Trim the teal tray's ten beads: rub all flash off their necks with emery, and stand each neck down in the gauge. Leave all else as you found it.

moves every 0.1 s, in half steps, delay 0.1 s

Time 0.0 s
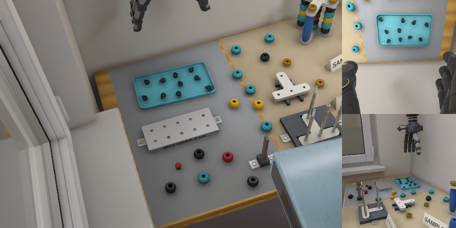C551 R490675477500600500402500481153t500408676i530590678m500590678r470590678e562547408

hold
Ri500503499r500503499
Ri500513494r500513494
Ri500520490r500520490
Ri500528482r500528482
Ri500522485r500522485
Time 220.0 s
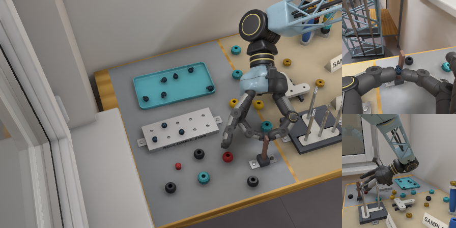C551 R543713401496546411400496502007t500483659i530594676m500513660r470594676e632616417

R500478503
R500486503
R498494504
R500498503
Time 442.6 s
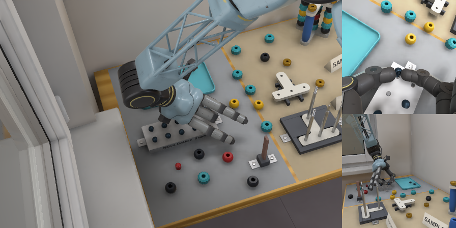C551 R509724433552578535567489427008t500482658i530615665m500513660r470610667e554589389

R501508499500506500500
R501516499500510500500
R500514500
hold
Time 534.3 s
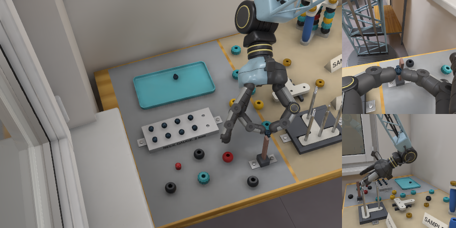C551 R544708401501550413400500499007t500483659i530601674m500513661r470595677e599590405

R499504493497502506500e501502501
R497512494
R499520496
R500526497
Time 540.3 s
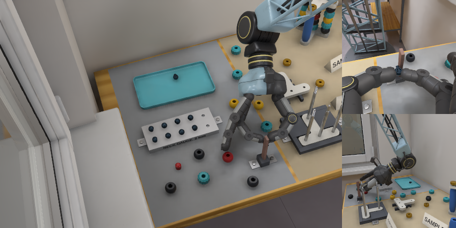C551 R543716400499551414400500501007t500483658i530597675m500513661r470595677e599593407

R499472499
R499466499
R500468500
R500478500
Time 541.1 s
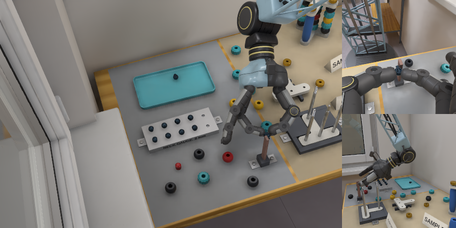C551 R543710400499552414400500501007t500483658i530594676m500513661r470595677e600588405

R497530497
R499530499
R500522500
R503514503
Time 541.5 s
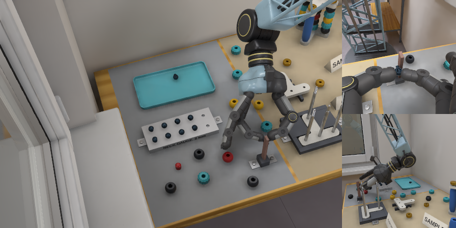C551 R543716400499551414400500501007t500483658i530594676m500513661r470595677e599593407

R503500503
R501486501
R500472500
R499466499
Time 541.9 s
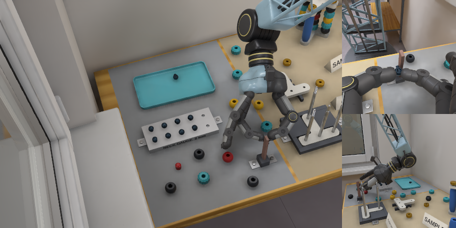C551 R543714400499552414400500501007t500483658i530594676m500513661r470595677e599592407

R499468499
R500478497
R500494497
R497506497
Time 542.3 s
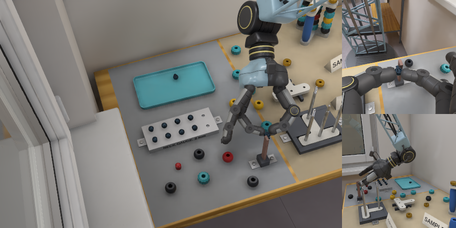C551 R543709400499552415400500501007t500483658i530594676m500513661r470595677e600588404

R497518497
R497526497e488514508
R499530499
R499528499
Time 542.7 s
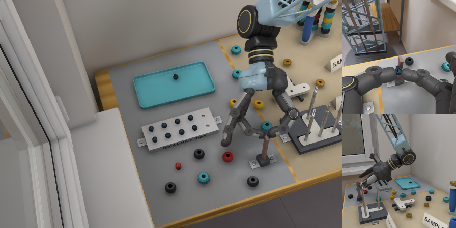C551 R543713400499552414400500501007t500483658i530594676m500513661r470595677e599591406

R500522500
R503514503
R503500503
R501484501
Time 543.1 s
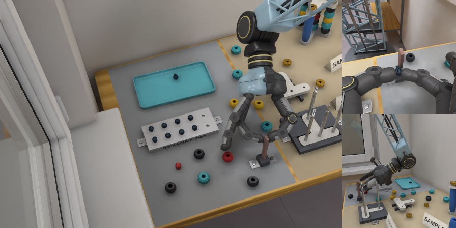C551 R543716400499552414400500501007t500483658i530594676m500514661r470595677e598593407

R501472499
R501466499
R501470501
R500478503
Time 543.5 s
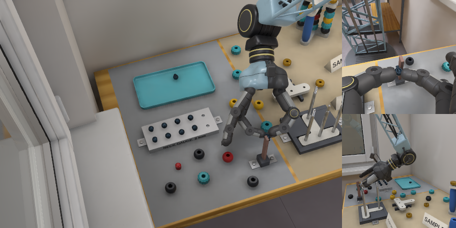C551 R543710400499552415400500501007t500483658i530594676m500514661r470595677e599588405

R500488503
R501494504
R500498503
hold
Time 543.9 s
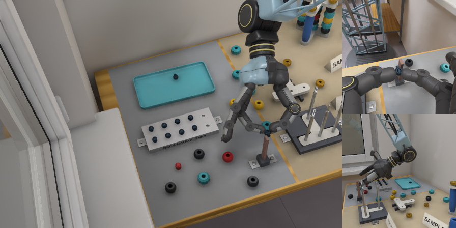C551 R543708401499552414400500501007t500483658i530594676m500514661r470595677e600587404

hold
hold
R501502501505492512500
R503502500509484525500
R503500500510480532500
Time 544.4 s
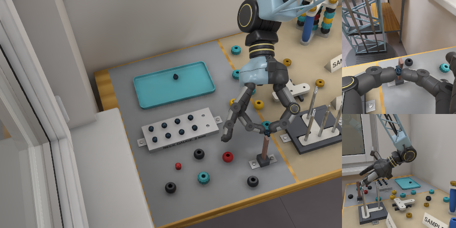C551 R543708401499553415400497499007t500483658i530594676m500514661r470595677e600587404

R501502499510478534500
R503502500508480536500
R503502500507480537500
R503502500504482537500
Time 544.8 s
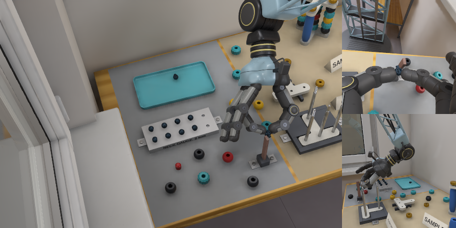C551 R544709401497558419407470481007t500483658i530594676m500514661r470595677e608586404

R503504500502482536500
R503504500500484533500
R503502500500488527500
R501502501501494516500
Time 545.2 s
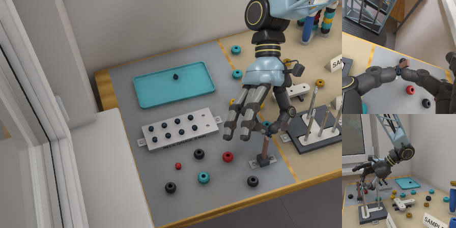C551 R544710401494559419419450470007t500483658i530594676m500514661r470595677e614588405

R500500500
hold
hold
hold
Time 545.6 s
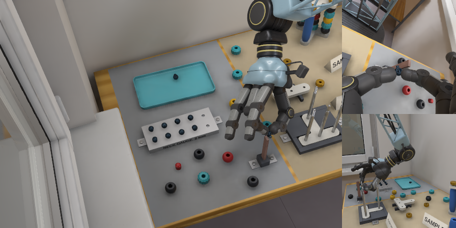C551 R544710401492558419423445468007t500483658i530594676m500514661r470595677e616589406

R498494507
R495490515500502500500
R485486525504508499500
R470488532512520495500
R447506540525542486500
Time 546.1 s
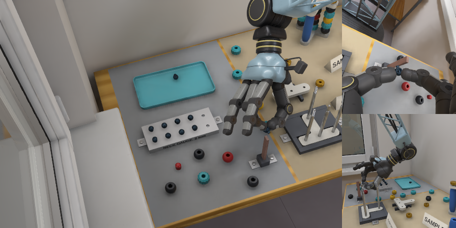C551 R543708404490559420422445469007t500483658i530594676m500514661r470595677e616589406

R428530543535560479500
R417540545541568474500
R415540547543568470500
R423536543537560469500
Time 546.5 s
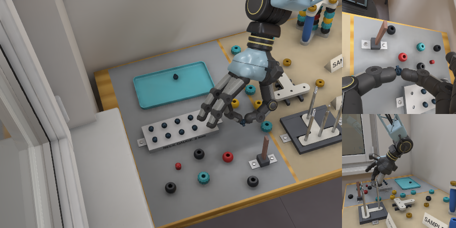C551 R526714415472580447406465496007t500483658i530594676m500514661r470595677e605576396

R430532536530550470500e415470463
R443530530525540474500e426486475
R458530522519530480500e437494481
R472524514513518488500e450500486
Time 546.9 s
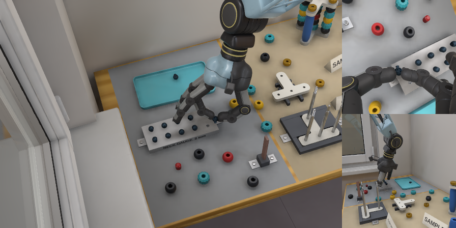C551 R513721424477593473404483524007t500483658i530594676m500514661r470595677e589573391

R488514505506508495500
R499504501
hold
hold
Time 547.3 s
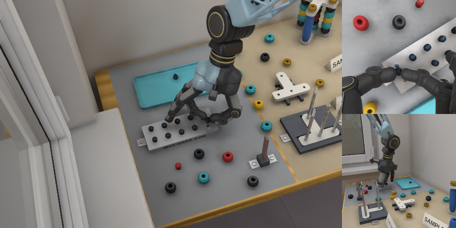C551 R510724425479595477405486529007t500483658i530594676m500514661r470595677e586573390

hold
hold
R500508500501500501500
R500516500503500503500t500509495m500487493
Rt500508495m500488493
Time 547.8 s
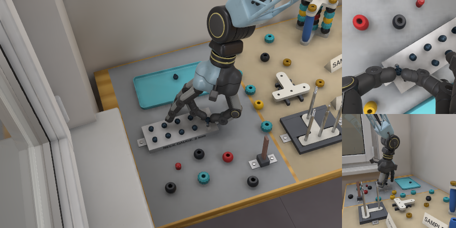C551 R510725425478595478405485529007t500483658i530594676m500514661r470595677e586574391

R501504499t500507495m500489494
hold
R500500500t500507496m500490495
Rt500505497m500493496
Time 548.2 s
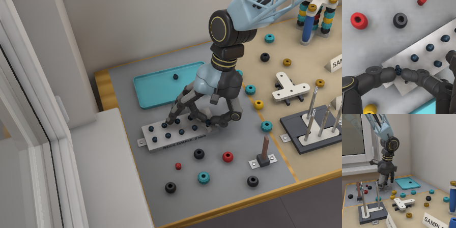C551 R510726425478595479406484529007t500483658i530594676m500514661r470595677e586574391

Rt500502499m500497499
Rt500499500m500501500
hold
Rt500498500
Rm500502500
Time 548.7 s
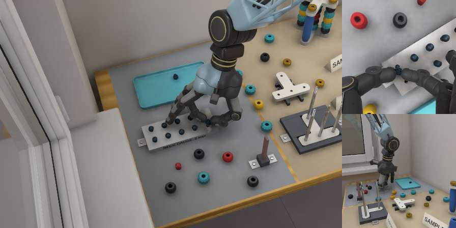C551 R510726425478595479406484529009t500482658i530594676m500514661r470595677e586574391

Rt500496500m500504500
Rt500497500
Rt500499500i500510495r500510495
Ri500519489m500501499r500517491
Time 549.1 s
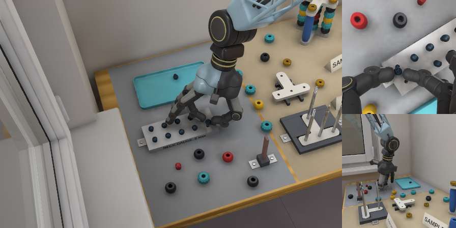C551 R510726425478595479406484529014t500480658i530594676m500517661r470595677e586574391

Ri500520489m500500499r500519489
Ri500519487r500516489
R500500500497498503500i500512491r500513490
R501500501487490506500i500509493r500511491
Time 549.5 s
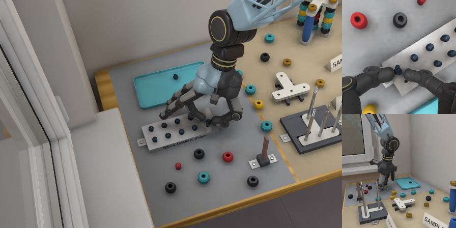C551 R510726425477595478406484529015t500480658i530617663m500518660r470615665e586575392

R503502503477482510500
R501502504474478510500i500503497
R500502503477480510500
R499500501484490506500r500501499
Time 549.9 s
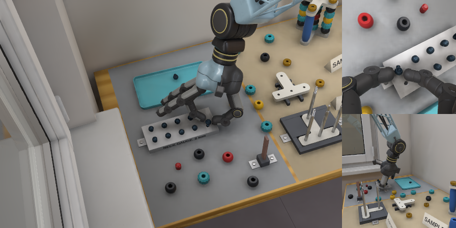C551 R510726425476589461403482519015t500480658i530624658m500518660r470624658e593585401

R501500501494498503500i500501499
R499500499
hold
hold
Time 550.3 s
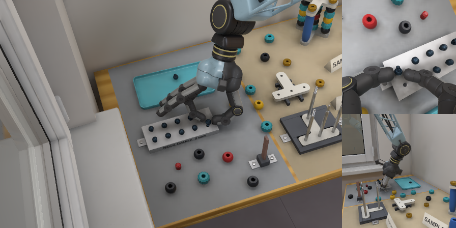C551 R510726425475587457403481517015t500480658i530625657m500518660r470624657e593587403

hold
R500500500500506500500
R500500500500512500500
R501500499500514500500t500500499
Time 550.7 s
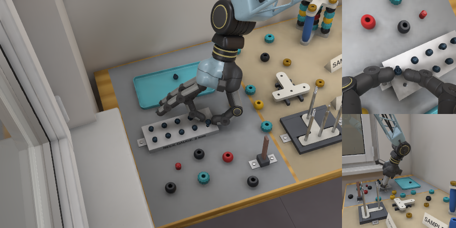C551 R510726425474587458404481520015t500480658i530625657m500518660r470624657e594587403

R501500499499512499500
R500500500500508500500
hold
hold
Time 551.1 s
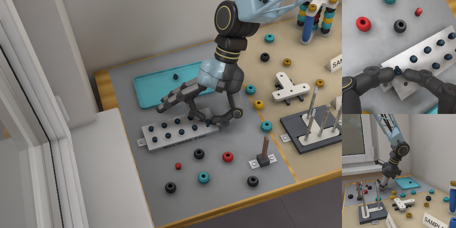C551 R510726425471587460406481527015t500480657i530625657m500518660r470624657e595585402

R501500499500498500500t500500501
R501500499499496501500
hold
hold
